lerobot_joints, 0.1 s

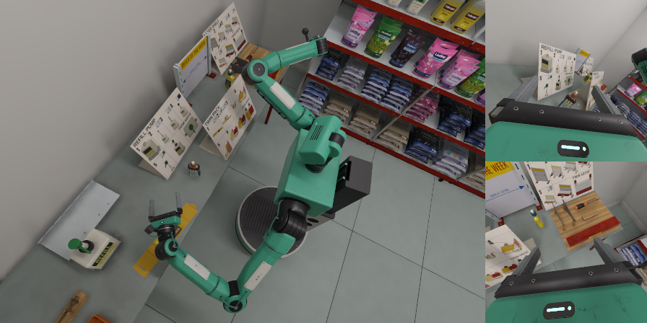R joints 115 6 67 123 100 102 -105, 304 -653 1221, 60 -33 -73, -43 -90 6, 110. L joints 23 54 -1 107 -61 54 -26, 599 319 1128, 50 -87 -7, -80 -49 35, 110. Torso joints 612. Base. Camera 289 530 2143, 5 -44 -90, -94 -32 10
{"right_j1.pos": 115.5, "right_j2.pos": 5.9, "right_j3.pos": 66.8, "right_j4.pos": 122.6, "right_j5.pos": 100.2, "right_j6.pos": 102.0, "right_j7.pos": -104.6, "right_grip.pos": 100, "left_j1.pos": 22.9, "left_j2.pos": 54.0, "left_j3.pos": -1.2, "left_j4.pos": 106.8, "left_j5.pos": -60.7, "left_j6.pos": 54.2, "left_j7.pos": -26.1, "left_grip.pos": 100, "t1.pos": 611.7, "forward.pos": 0.0, "left.pos": 0.0, "turn_left.pos": 0.0}

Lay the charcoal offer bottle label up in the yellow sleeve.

{"right_j1.pos": 115.5, "right_j2.pos": 5.9, "right_j3.pos": 66.7, "right_j4.pos": 122.6, "right_j5.pos": 100.2, "right_j6.pos": 102.0, "right_j7.pos": -104.6, "right_grip.pos": 100, "left_j1.pos": 22.9, "left_j2.pos": 54.0, "left_j3.pos": -1.2, "left_j4.pos": 106.8, "left_j5.pos": -60.7, "left_j6.pos": 54.2, "left_j7.pos": -26.1, "left_grip.pos": 100, "t1.pos": 611.7, "forward.pos": 24.1, "left.pos": -54.7, "turn_left.pos": 1.4}
